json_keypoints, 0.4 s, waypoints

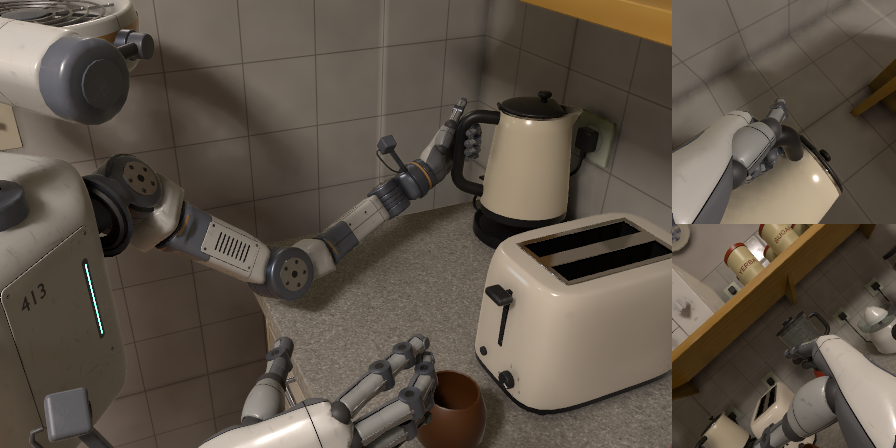R 426 -64 1214, 12 99 1, 95 -12 28, 96, tips 15 -12 123, 21 106 124, 4 106 125, -13 107 122, -28 104 102. L 498 666 1121, 94 12 31, 19 -96 -22, 0, tips 54 -100 78, 22 -47 79, 5 -42 72, -12 -40 68, -29 -44 65. Camera 525 -431 1548, -24 83 -50, 96 27 -1
{"right": {"points": [412.1, -183.6, 1212.6, 370.7, -57.7, 1198.1, 481.4, -71.1, 1230.0], "thumb": [14.9, -12.0, 123.1], "index": [21.1, 105.6, 124.2], "middle": [3.9, 106.3, 125.3], "ring": [-12.5, 106.7, 121.6], "little": [-28.1, 104.3, 102.2]}, "left": {"points": [384.6, 652.4, 1083.9, 499.8, 656.6, 1118.7, 496.0, 675.8, 1123.2], "thumb": [54.3, -99.7, 77.6], "index": [22.3, -46.8, 79.0], "middle": [5.0, -41.8, 72.3], "ring": [-11.6, -39.6, 67.9], "little": [-28.8, -43.7, 65.2]}}

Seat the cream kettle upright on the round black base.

{"right": {"points": [411.1, -185.0, 1213.6, 369.7, -59.1, 1199.3, 480.3, -72.5, 1231.4]}, "left": {"points": [392.8, 649.1, 1069.9, 506.9, 655.5, 1107.7, 502.6, 674.4, 1112.4], "thumb": [54.8, -99.3, 77.9], "index": [22.3, -46.3, 75.2], "middle": [4.9, -42.8, 69.1], "ring": [-11.8, -41.1, 64.6], "little": [-28.8, -44.1, 64.8]}}
